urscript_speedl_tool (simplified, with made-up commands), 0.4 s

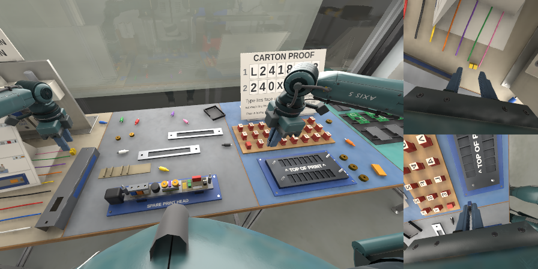R 228 375 344, 1 100 0, 14 0 -99, 7. L -504 442 396, -11 99 -5, -33 1 95, 38. Base. Head -8 45. Camera 1306, 0 71 71, 100 0 0

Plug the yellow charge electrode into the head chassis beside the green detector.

right: speedl(in_tool([0.000, 0.000, 0.000, 0.00, 0.00, 0.00]), a=5)
right: rq_move(255)
left: speedl(in_tool([0.001, 0.000, 0.008, 0.00, 0.00, 0.00]), a=5)
left: rq_move(167)
set_base([0.000, 0.000, 0.000])
set_head([0.00, 0.00])
